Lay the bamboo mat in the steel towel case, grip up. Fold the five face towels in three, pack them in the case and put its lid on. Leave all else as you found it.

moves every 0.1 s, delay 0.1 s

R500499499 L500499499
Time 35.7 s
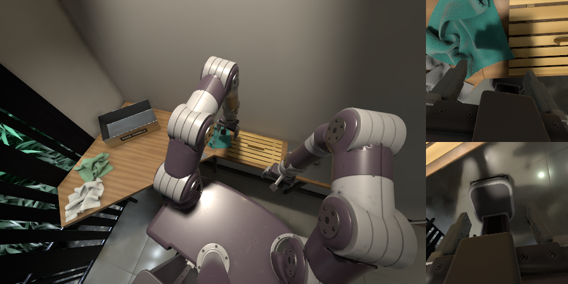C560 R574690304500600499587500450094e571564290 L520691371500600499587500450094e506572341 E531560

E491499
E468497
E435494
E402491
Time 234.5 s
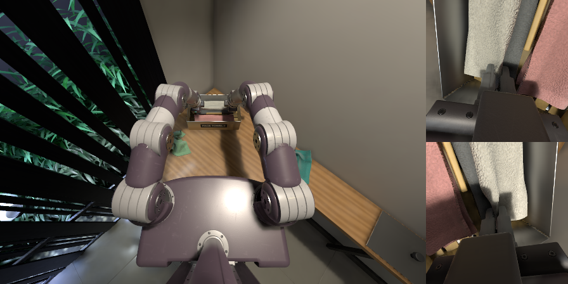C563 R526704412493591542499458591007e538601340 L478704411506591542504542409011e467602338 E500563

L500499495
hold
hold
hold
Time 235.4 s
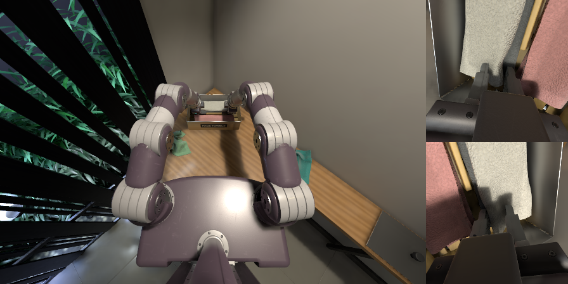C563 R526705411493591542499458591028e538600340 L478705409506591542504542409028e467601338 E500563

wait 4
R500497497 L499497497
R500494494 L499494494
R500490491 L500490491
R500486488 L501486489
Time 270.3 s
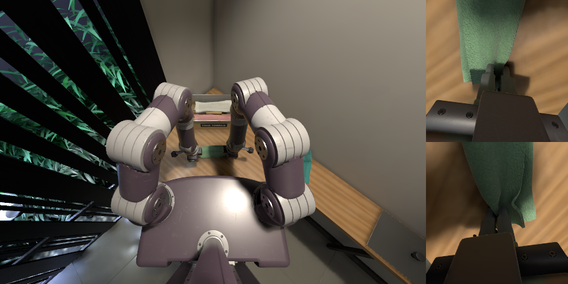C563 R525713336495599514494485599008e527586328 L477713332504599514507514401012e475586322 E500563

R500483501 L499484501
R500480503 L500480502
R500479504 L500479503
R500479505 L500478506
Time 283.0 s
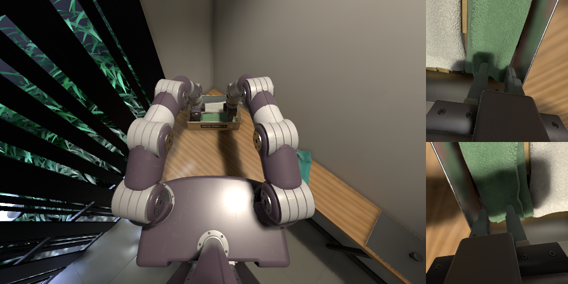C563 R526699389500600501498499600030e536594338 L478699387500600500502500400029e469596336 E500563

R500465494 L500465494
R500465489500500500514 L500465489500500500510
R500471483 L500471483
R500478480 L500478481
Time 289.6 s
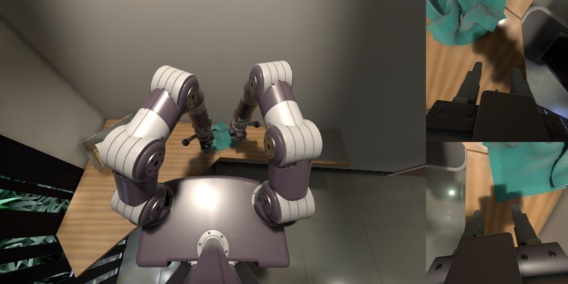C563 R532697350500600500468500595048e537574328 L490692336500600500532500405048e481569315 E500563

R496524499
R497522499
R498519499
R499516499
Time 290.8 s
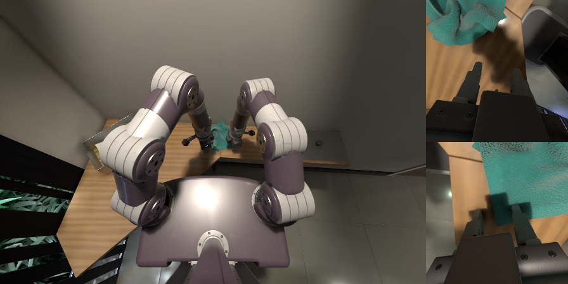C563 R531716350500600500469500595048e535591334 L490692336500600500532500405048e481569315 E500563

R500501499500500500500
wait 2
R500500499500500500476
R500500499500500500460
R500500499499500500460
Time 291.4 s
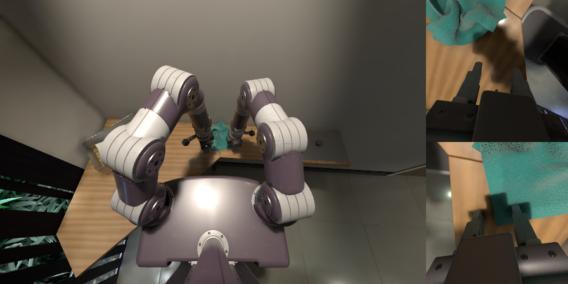C563 R531716350500600500469500595048e535591334 L490692336500600500532500405048e481569315 E500563

R500499498499500500490
R500500498500500500495
hold
hold
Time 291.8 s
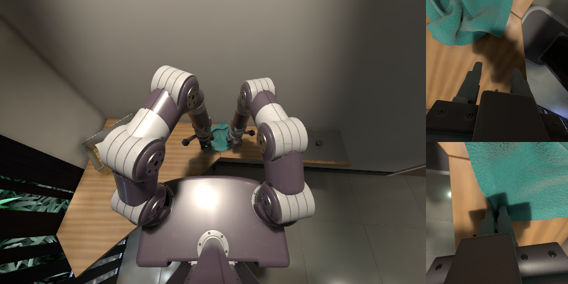C563 R531716350500600500469500595007e535591334 L490692336500600500532500405048e481569315 E500563

hold
hold
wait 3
R502497499 L503500500500499500500
R504495500 L507500502500498500500
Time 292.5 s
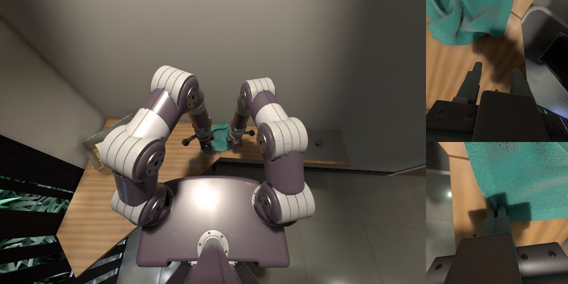C563 R531716350500600500469500595004e535591334 L490692336500600500532500405048e481569315 E500563

R507491501 L511500504500496500500
R510489502 L513501505500495500500
R511490502 L514502505501495500500
R512493501 L514502504501495500500
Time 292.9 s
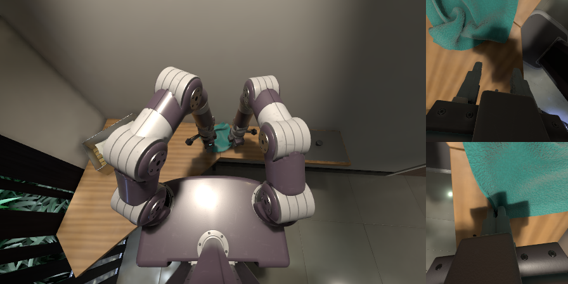C563 R534713351500600500469500595004e537588333 L494693338500600500537500407048e483570315 E500563

R513495502 L514502504500496499500
R515496503 L513503503500497499500
R516497504 L513504503
R517498503500500499500 L513505503500499500500
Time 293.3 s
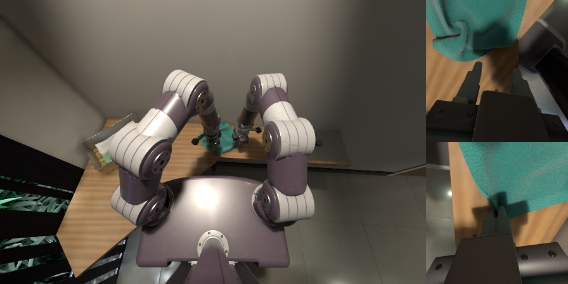C563 R539711352500600500469500595004e542586334 L500694340500600500542500409048e487572316 E500563

R518498503 L512505504500498500500
R519498504 L512506503
R520498504 L511507502
R520499503 L511507502500499500500
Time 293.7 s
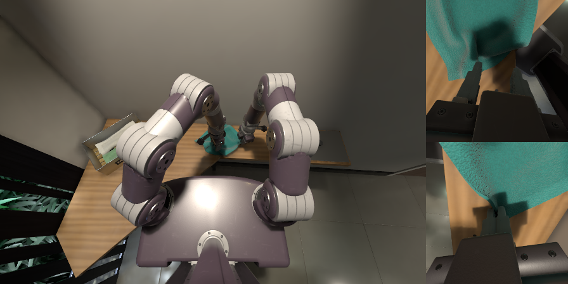C563 R546711354500600500469500595004e547586334 L505697342500600500544500410048e490576317 E500563

R517499503 L509505502
R512499502 L506504501501499499500
R506499501 L502502500501499499500
hold
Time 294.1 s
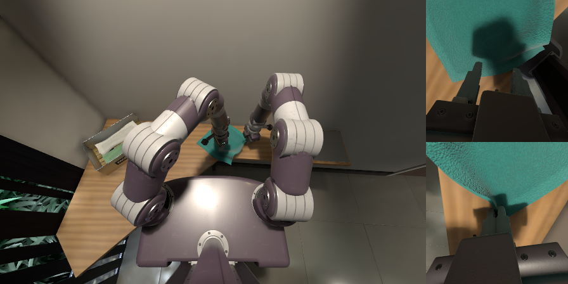C563 R553711356500600500469500595004e552586334 L509699343500600500545500411048e492579317 E500563

L499499499
hold
hold
hold
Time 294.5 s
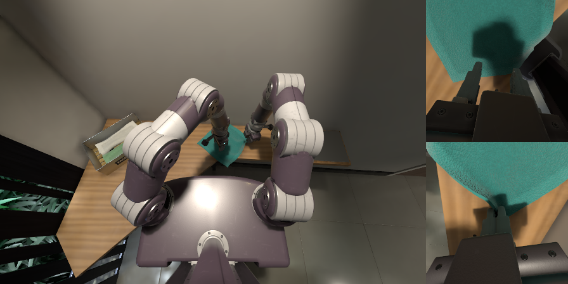C563 R554711356500600500469500595004e553586335 L509700343500600500546500411048e493579317 E500563

hold
hold
L495507499500497500500
L490517499500493500500
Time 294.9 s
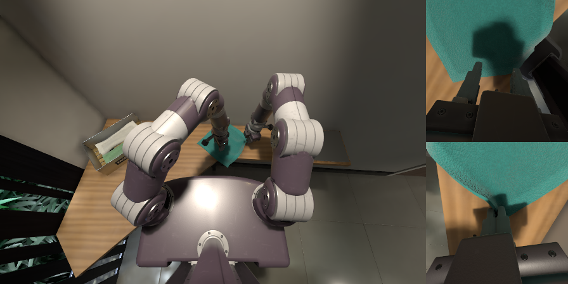C563 R554711356500600500469500595004e553586335 L509700343500600500546500411048e493579317 E500563

L486525498500488500500
L485528498500485500500
L489525498500486500500
L494520498500489500500
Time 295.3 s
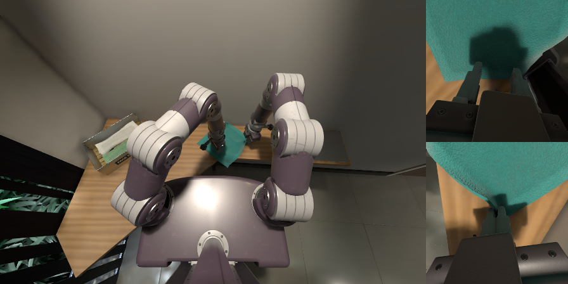C563 R554711356500600500469500595004e553586335 L505709343500600500559500419048e492586321 E500563

L497514499501493500500
L499510499
L499506499
hold
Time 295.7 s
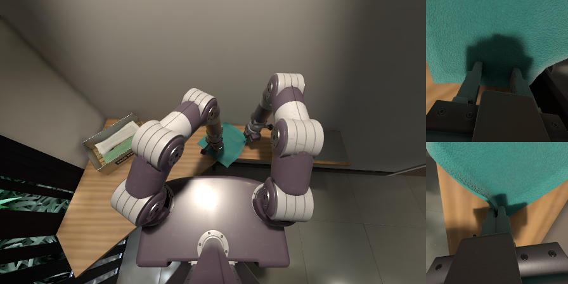C563 R554711356500600500469500595004e553586334 L503716343500600500568500426048e492593322 E500563

hold
hold
hold
hold
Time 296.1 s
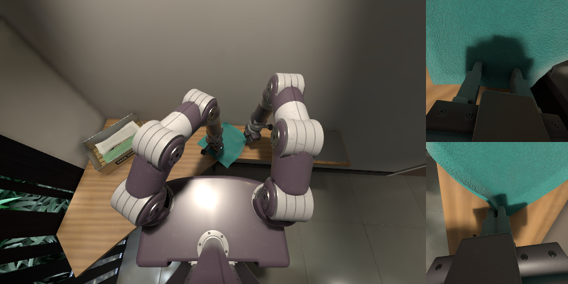C563 R554711356500600500469500595004e553587335 L503716343500600500568500426048e492593323 E500563

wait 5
R496499499500499500500 L495501499
R491499499500498500500 L491501499
R485499499500497500500 L485502498
R481499499500496500500 L480501498
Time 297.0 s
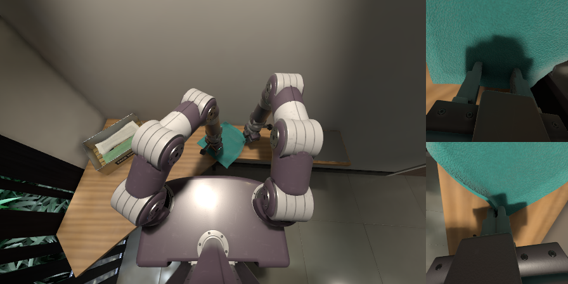C563 R552711356500600500467500595004e552587335 L502716343500600500568500426048e490593323 E500563

R479499499500496500500 L477501497500501500497
R478499499500496500500 L477502497500501500490
R479499499500496501500 L478501497500500500490
R479499499500496501500 L478501497499500501509
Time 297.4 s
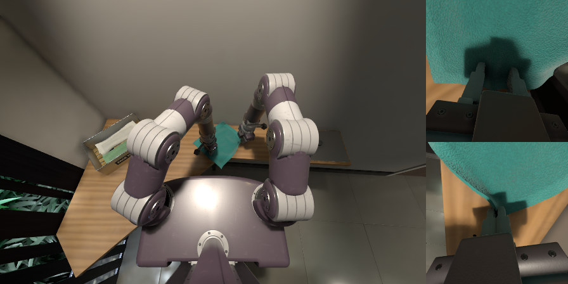C563 R545711356500600500462500593004e546587335 L494716342501600501567500426038e486592324 E500563

R479499499500496500500 L477502498
R480499499500496500500 L477502498
R480499499500496500500 L478501497500500500500
R479499499500495500500 L478501497
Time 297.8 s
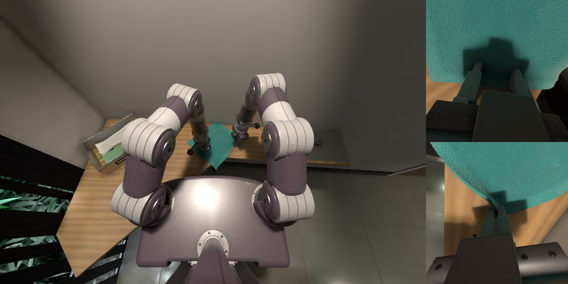C563 R536711355500600500457500590004e539587334 L486716342500600500567500426047e480591326 E500563

R479499499501495500500 L478502497
R480499499501496501500 L478502497
R480499500500496501500 L478501497
R479499500500496500500 L478502497
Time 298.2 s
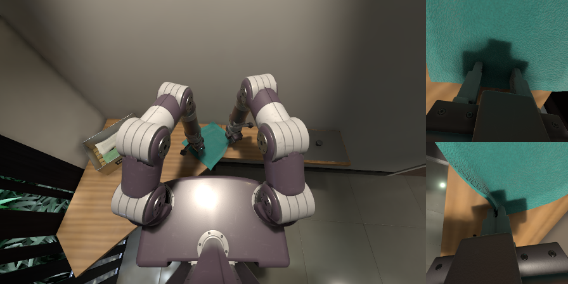C563 R528711355500600500452500588004e534587333 L478716341501600500567500426047e474590327 E500563

R479499499500496500500 L478502497
R480499498500496500500 L478501497
R480499499500495500500e493501500 L478502497e482502499
R480499499500496500500 L478502497
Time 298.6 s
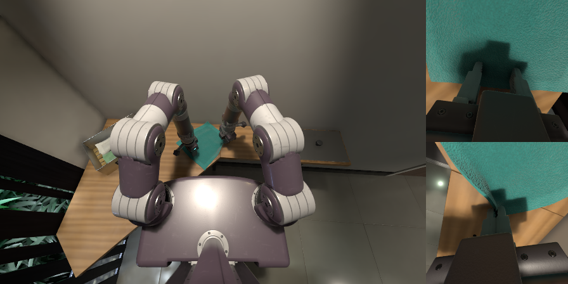C563 R520711355500600500447500585004e528588332 L469716341500600500567500426047e467590328 E500563

R480499499500496500500 L478501497
R479499499500496500500 L478502497
R480499499500495501500 L478502497
R480500499500495501500 L478501497
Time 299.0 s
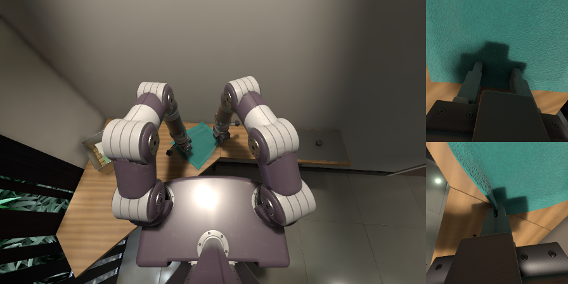C563 R512710355500600500442500581004e522588330 L461716340500600500567500426047e460590327 E500563

R480500499500496500500 L478501497
R481499499500496500500 L479502497
R484499499e494501499 L483502497e487503497
R489499499500498500500 L488501497e491503497
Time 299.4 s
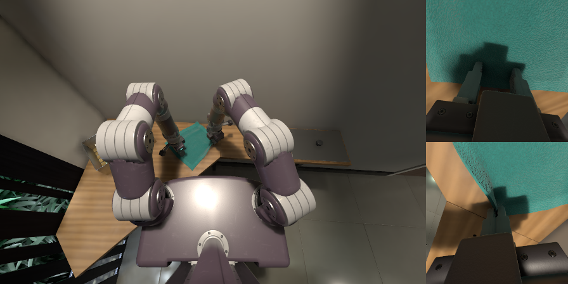C563 R504710354500600500437500578004e517589329 L452716340501600500567500426047e453590327 E500563

R494499499 L493501498
hold
hold
hold
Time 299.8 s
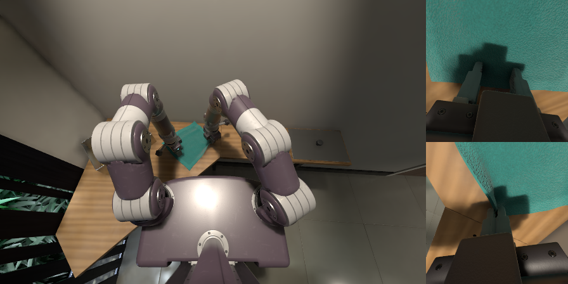C563 R500710354500600500436501577004e515589328 L449715340501600500567500426047e450589326 E500563

hold
L500495498
L501489497
L502484495
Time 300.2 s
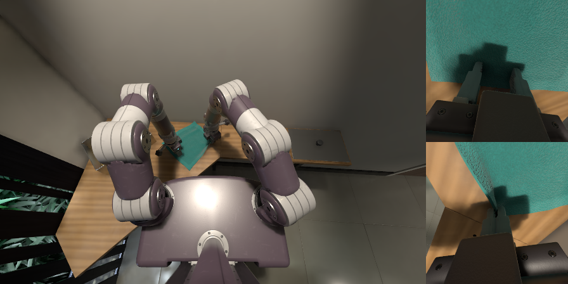C563 R500710354500600499436501577004e515589328 L449715339501600500567500426047e450589325 E500563

L506482493500499501500
L514487485500496501500
L523493476500495500500
L530496468500494500500
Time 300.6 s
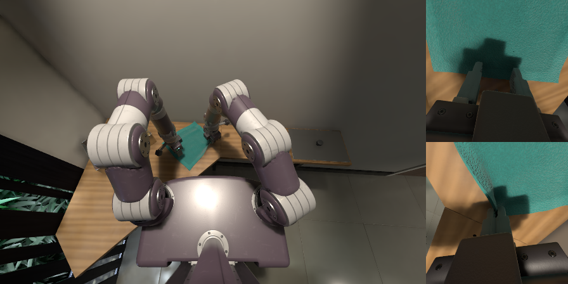C563 R501710354500600500436501577004e515589328 L452709336500600500569500428047e453583323 E500563

L535497463500494500500
L534498463500494500500
L529499468500494500500
L521503477500495499500
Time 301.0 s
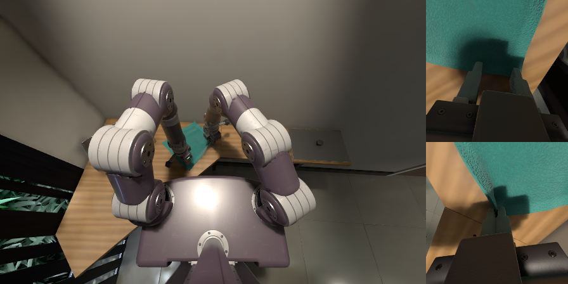C563 R501710354500600499436501577004e515589328 L465708323499600500575501434047e465580319 E500563

R500500499 L513508486500496499500
L506511493
L502511497
L501507498
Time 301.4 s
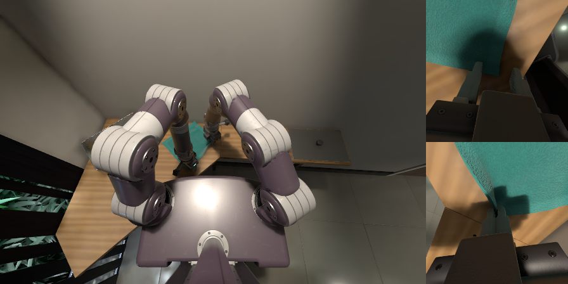C563 R500710354500600500436501577004e515589328 L471710316500600501579501438047e472583317 E500563

L501502499500499500500
hold
hold
L500503500
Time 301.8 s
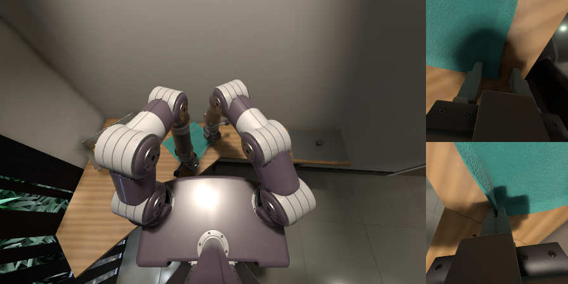C563 R500710354500600500436501577004e515589328 L472712316500600500579500439047e473585317 E500563

L499507501
L499508502
L500507503
L500504501
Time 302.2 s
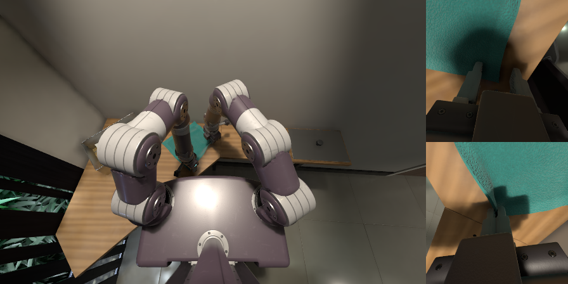C563 R500710354500600500436501577004e515589328 L471715317500600500579500439047e472588318 E500563

hold
hold
R500499500500499500500
hold
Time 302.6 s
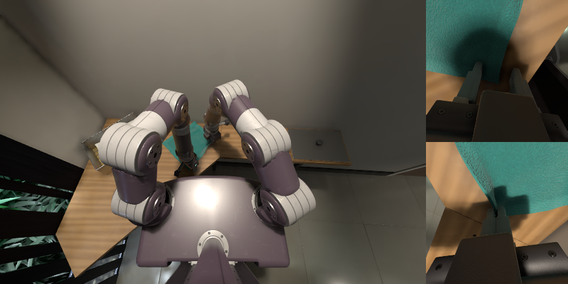C563 R500710354500600500436500577004e515589329 L471716317499600500579501439047e472588319 E500563

hold
L500501500500500499477
L500501500500500499460
L500500500500500500460
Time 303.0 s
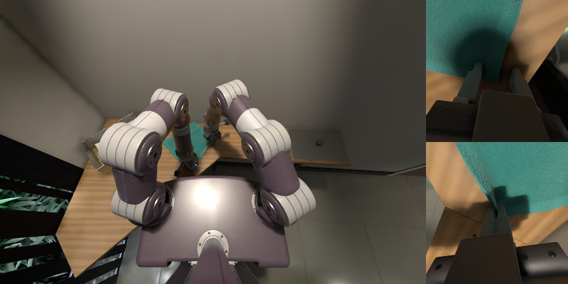C563 R500710354500600500435501576004e515589328 L471715317500600501579501439039e472588319 E500563

hold
hold
hold
hold
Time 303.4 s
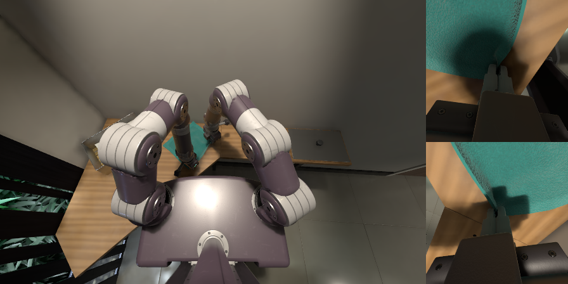C563 R500710354500600500435501576004e515589328 L471715317499600501579501439005e472588319 E500563

hold
L501495498
L501489498
L500486499
L500486499
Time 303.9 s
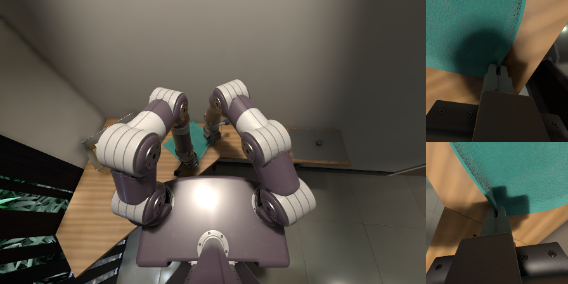C563 R500710354500600499435501576004e515589328 L471713317500600501579501439005e472586318 E500563

L500491499
hold
hold
hold
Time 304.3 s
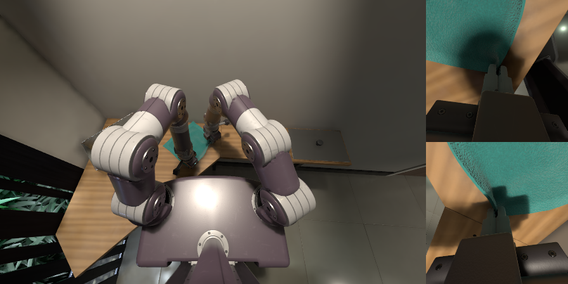C563 R500710354500600500435501576004e515589328 L471710317500600500579500439005e472582317 E500563

hold
R501492499 L499492500500502500500
R501484498 L497483502500504500500
R503474498 L495474504500506500500
R504468497500501500500e504486497 L495469505500507500500e491470495
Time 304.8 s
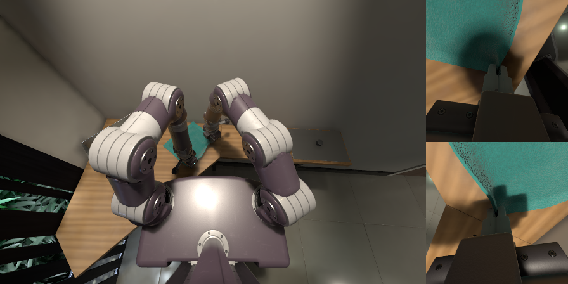C563 R501707354500600500435500576004e515586327 L471707318500600500578500437005e470579316 E500563

R506465496e505486494 L495465505500508500500e493467497
R508464495 L497465505500508500500
R509464494 L498466503499508501500
R510465494500501500500 L499465502500509501500
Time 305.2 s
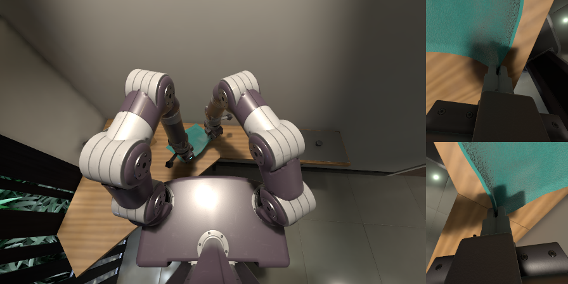C563 R503695353500600500436500577004e519576323 L468695320500600501571500429005e467568313 E500563

R511465492500505500500 L500464501500510500500
R512464489500509500500 L502464499500511500500
R514464485499510500500 L504464499499512500500
R516464481499511500500 L505464498499513500500
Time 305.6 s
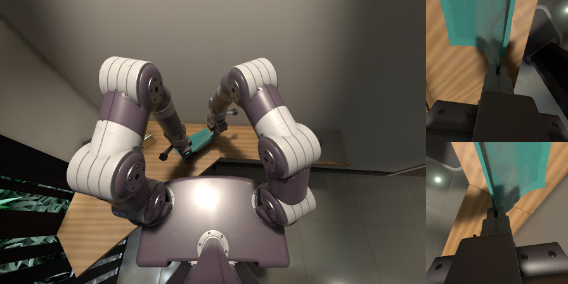C563 R507680350499600501441499581004e524564316 L468680321500600501560500420005e465555304 E500563

R518465478499511499500 L506465498500513500500
R519467477499512499500 L507467497500513501500
R518470476499514500500 L508470498500514501500
R517473475500516500500 L508472498499515500500
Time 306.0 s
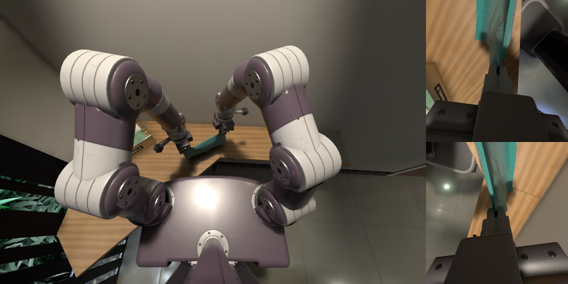C563 R514666343500600500455500589004e531551306 L470666321500600501545501410004e464545292 E500563

R517475473500517500500 L510474498499516500500
R518476470499517499500 L510476496500517500500
R518477467499517500500 L512478496500518500500
R517479467499517500500 L512480496500517500500
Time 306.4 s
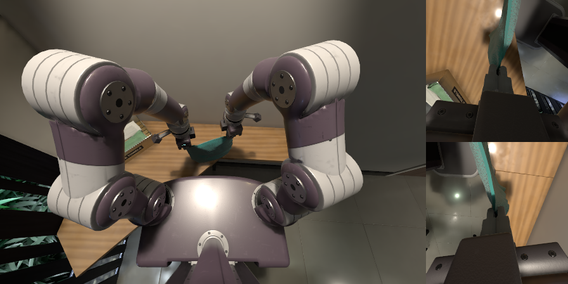C563 R521655332500600501477499597004e538542293 L474655320500600500523500403004e463539283 E500563

R514484471499515500500 L511484497500514500500
R510489478499511499500 L508489498500510500500
R505495488
L501498500
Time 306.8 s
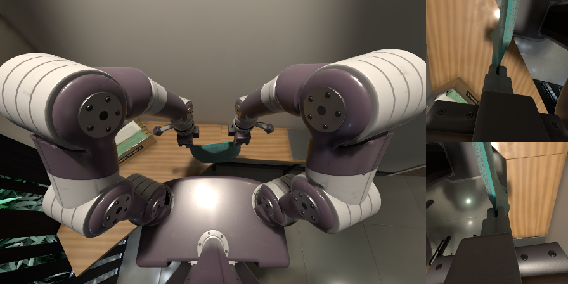C563 R527648321500600501497499600004e544536281 L478648319500600501503501400004e462537278 E500563

L500500500500501499500
R500499500500501500500
hold
hold
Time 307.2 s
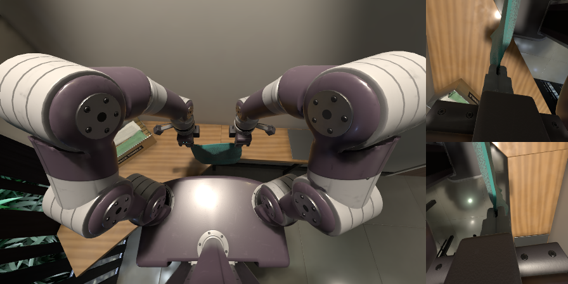C563 R528648320500600500498500600004e544536279 L479648319500600500501500400004e462537278 E500563

hold
R500500500
hold
hold
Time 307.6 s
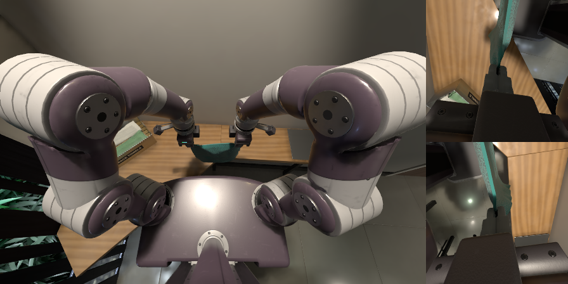C563 R528648320500600500498500600004e544536279 L479648319500600500501500400004e462537278 E500563

hold
hold
hold
hold
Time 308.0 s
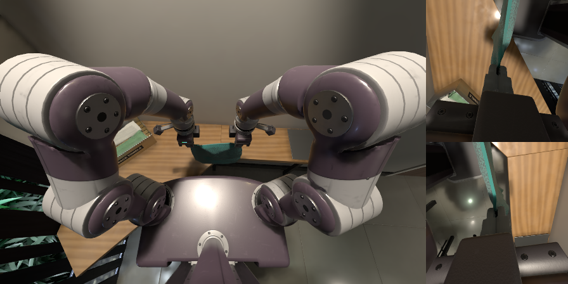C563 R528648320500600500498500600004e544536280 L479648319500600500501500400004e462537278 E500563

hold
hold
hold
hold
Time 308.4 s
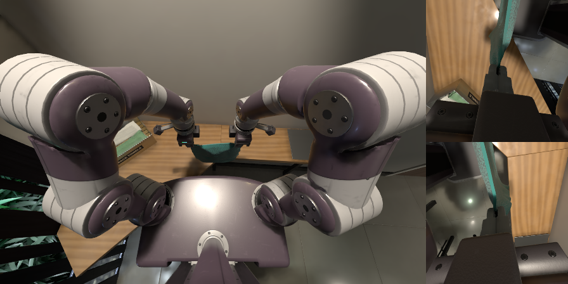C563 R528648320500600500498500600004e544536279 L479648319500600500501500400004e462537278 E500563

hold
hold
hold
hold
